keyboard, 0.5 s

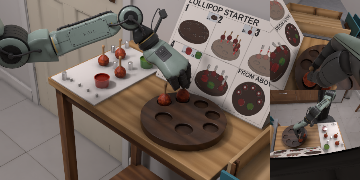R 162 673 1050, 36 90 25, 58 0 -82, 0, tips 20 42 149, 22 64 151, 8 53 78, -13 51 69. Camera 1602, 1 56 83, 100 -2 0

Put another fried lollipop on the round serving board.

> f6 index 0 1 0
